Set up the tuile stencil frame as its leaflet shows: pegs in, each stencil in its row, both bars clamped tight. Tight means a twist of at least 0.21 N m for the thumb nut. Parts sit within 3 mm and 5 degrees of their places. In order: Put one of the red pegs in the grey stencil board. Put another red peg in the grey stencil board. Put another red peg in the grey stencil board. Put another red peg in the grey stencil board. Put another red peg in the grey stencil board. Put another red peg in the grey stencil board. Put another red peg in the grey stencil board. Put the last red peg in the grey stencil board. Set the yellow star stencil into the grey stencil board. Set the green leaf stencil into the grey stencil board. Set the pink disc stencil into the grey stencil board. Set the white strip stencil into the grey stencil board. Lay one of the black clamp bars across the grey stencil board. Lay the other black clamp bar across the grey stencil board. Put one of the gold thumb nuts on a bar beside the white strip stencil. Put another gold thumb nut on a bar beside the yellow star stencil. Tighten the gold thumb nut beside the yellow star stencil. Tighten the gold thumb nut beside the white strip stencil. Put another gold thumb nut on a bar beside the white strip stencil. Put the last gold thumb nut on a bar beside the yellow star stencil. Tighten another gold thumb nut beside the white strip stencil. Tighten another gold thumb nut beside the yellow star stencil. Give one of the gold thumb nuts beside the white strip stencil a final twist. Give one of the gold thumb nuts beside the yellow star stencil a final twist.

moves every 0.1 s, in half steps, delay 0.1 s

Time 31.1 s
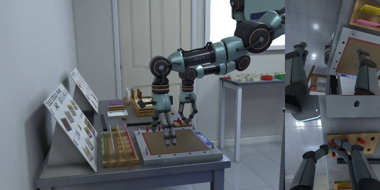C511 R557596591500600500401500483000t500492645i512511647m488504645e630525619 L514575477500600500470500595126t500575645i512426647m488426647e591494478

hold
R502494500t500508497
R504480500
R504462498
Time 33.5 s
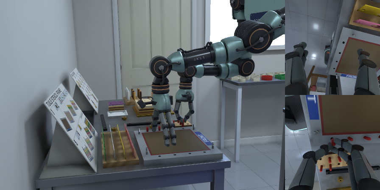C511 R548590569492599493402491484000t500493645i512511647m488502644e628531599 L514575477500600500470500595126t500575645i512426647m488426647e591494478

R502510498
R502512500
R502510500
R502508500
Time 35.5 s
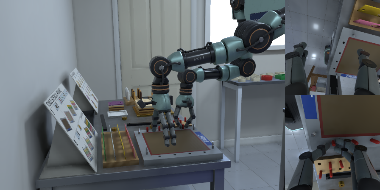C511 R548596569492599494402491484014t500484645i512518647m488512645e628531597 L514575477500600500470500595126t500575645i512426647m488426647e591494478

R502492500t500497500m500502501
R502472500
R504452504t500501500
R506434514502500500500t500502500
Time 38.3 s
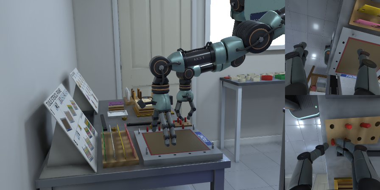C511 R555596601500600500401500484018t500482645i512517647m488516647e627520630 L514575477500600500470500595126t500575645i512426647m488426647e591494478

R504496496t500504500i500495500m500495500
R504492498t500504500i500495500m500495500
R504478498t500504500i500495500m500495500
R502458498t500504500i500495500m500495500
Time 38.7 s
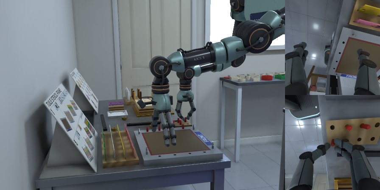C511 R555596600500600500401500484008t500486645i512512647m488511647e628520629 L514575477500600500470500595126t500575645i512426647m488426647e591494478

R500432498t500504500i500495500m500495500
R498416496500498500500t500504500i500495500m500496500
R485422483t500504500m500497500
R469444467500496502500t500501499i500499499m500498499
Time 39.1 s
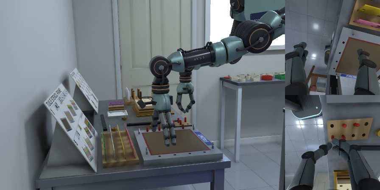C511 R555583600500600500401500483000t500491645i512506647m488506647e625515637 L514575477500600500470500595126t500575645i512426647m488426647e591494478

R448468446498494504500t500504498i500496498m500495498
R428484428496492504500t500508497i500493497m500493497
R417496417496492504500t500509496i500493497m500493497
R411498411498490504500
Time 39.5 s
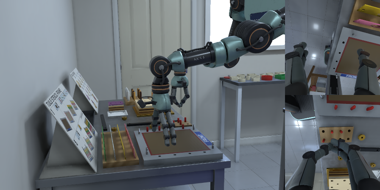C511 R544576590498600498402498480000t500494644i512503646m488503646e618523625 L514575477500600500470500595126t500575645i512426647m488426647e591494478

R411498411498490504500t500507497
R409496409496490506500
R413496413496490506500
R419496419498490506500
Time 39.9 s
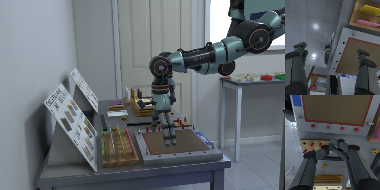C511 R525576571496600495404495473000t500495644i512502646m488502646e603529599 L514575477500600500470500595126t500575645i512426647m488426647e591494478

R438496436498492506500
R459496457
R483498481
hold
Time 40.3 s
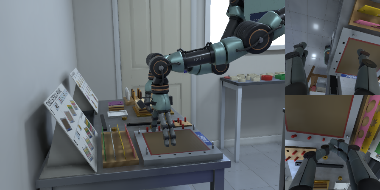C511 R511576558494600493406492468000t500495644i512502646m488502646e591525585 L514575477500600500470500595126t500575645i512426647m488426647e591495478

R504498502
hold
R504498502t500506497
R516500513t500502498i500499499m500499499
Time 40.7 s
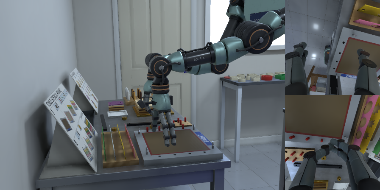C511 R510576557493600493406491468000t500495644i512502646m488502646e590525584 L514575477500600500470500595126t500575645i512426647m488426647e591495478

R533502529500502500500t500494500i500508500m500508500
R558506554502506498500t500488501i500513501m500513501
R580508575504508496500i500513501m500513501
R589508587504510496500t500492501i500508501
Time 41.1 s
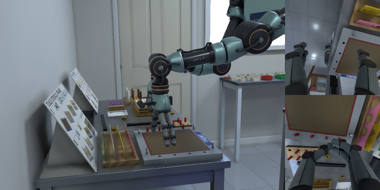C511 R516577563493600494405492470001t500490644i512508646m488508646e596527590 L514575477500600500470500595126t500575645i512426647m488426647e591495478

R595510591502510494500
R597512591502510494500
R595512589504510494500
R591510587504510496500
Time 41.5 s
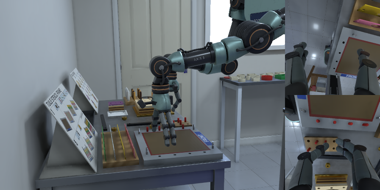C511 R535579582496600497403495476017t500482645i512516646m488517647e612528612 L514575477500600500470500595126t500575645i512426647m488426647e591494478

R585508581504508496500
R568506560502506496500
R545504538
R523500519500502498500
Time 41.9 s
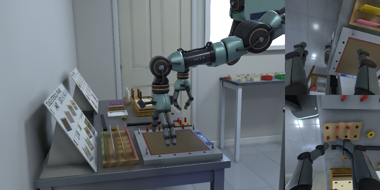C511 R552581598498600499402498482017t500482645i512516646m488517647e624516635 L514575477500600500470500595126t500575645i512426647m488426647e591494478

R508498506
hold
hold
R504512498502500500500
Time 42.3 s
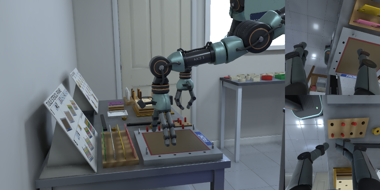C511 R555582601499600499402499483017t500482645i512516646m488517647e624513640 L514575477500600500470500595126t500575645i512426647m488426647e591494478

R504528498
R504548498
R504560498
R504552498
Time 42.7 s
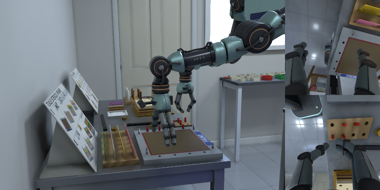C511 R555587601500600500402500483017t500482645i512516646m488517647e626517635 L514575477500600500470500595126t500575645i512426647m488426647e591494478

R502538498
R502518498
hold
hold
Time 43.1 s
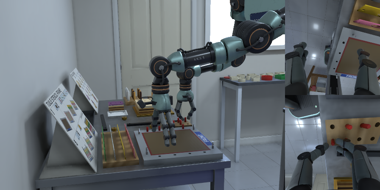C511 R555596601500600500402500483017t500482645i512516646m488517647e628520629 L514575477500600500470500595126t500575645i512426647m488426647e591494478

R502498500t500503500i500496500m500496500
Rt500504500i500495500m500495500
R502498498t500504500m500495500
Rt500504500i500495500m500495500
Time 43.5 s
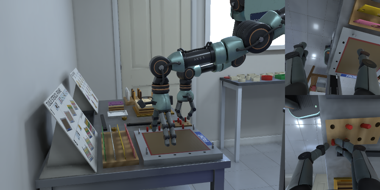C511 R555596601500600500402500483012t500484645i512513647m488514647e628520629 L514575477500600500470500595126t500575645i512426647m488426647e591494478

Rt500504500i500495500m500495500
Rt500504500i500495500m500495500
Rt500499500i500500499m500495500
Rt500501500i500498499m500499500
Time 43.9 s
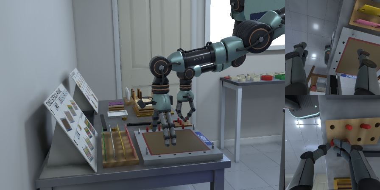C511 R555596601499600500402500483004t500488646i512510647m488509647e628520629 L514575477500600500470500595126t500575645i512426647m488426647e591494478

R504494500t500505498i500495498m500498498
R504478500t500509496i500492497m500496497
R502458498t500510496i500491497m500495497
R500432496
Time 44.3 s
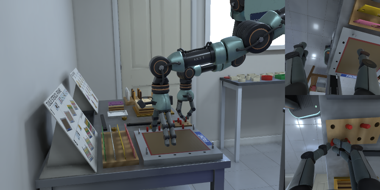C511 R555595601499600500402500483001t500490645i512510647m488505645e628520630 L514575477500600500470500595126t500575645i512426647m488426647e591494478

R496414494t500506497i500490496
R485422483i500488496m500498500
R469442467498498500500i500488495
R446468446498494502500
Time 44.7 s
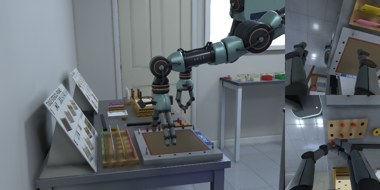C511 R554580599499600500402499483000t500491644i512510647m488502644e624515637 L514575477500600500470500595126t500575645i512426647m488426647e591494478

R426488429498492502500
R417496415496492504500
R411498411496490504500
R407498409496490506500
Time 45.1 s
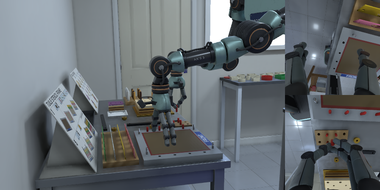C511 R539576586498600498402498478000t500491644i512509647m488502644e614526618 L514575477500600500470500595126t500575645i512426647m488426647e591494478

R411498413498490506500
R413496415498492506500
R419496419496492506500
R434496436498492506500
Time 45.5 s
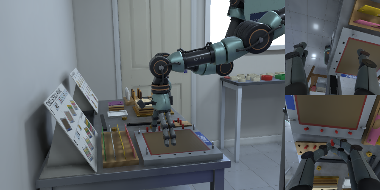C511 R520576568496600495404494472000t500491644i512509647m488502644e598528594 L514575477500600500470500595126t500575645i512426647m488426647e591495478

R459498459
R483498481498498502500
R498496494498500502500
hold
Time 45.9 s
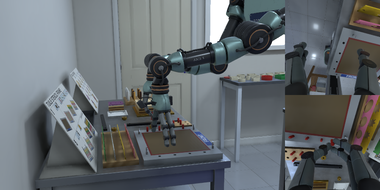C511 R509576557494600493406492468000t500491644i512509647m488502644e589525584 L514575477500600500469500595126t500575645i512426647m488426647e591495478

R502498500
hold
hold
hold
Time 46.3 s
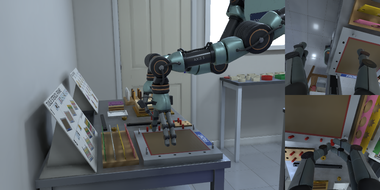C511 R509576558493600493406491468000t500491644i512509647m488502644e590525584 L514575477500600500470500595126t500575645i512426647m488426647e591495478

hold
B501503499
B503509497
B505520495
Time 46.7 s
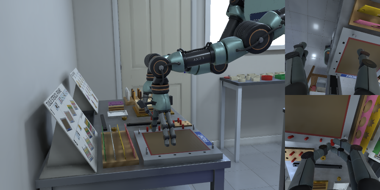C511 R509576557493600493406491468000t500491644i512509647m488502644e590525584 L514575477500600500470500595126t500575645i512426647m488426647e591495478

B508531492
B510540489
B513549486
B514557484
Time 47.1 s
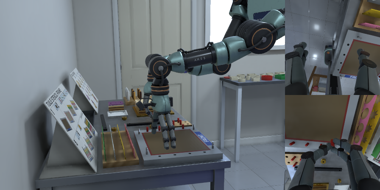C511 R510576549493600493405491470000t500491644i512509647m488502644e591525573 L513575469500600500472500596126t500575645i512426647m488426647e590495468

B516562482
B517565481
Rt500506498i500488494 B518567480
B518568480
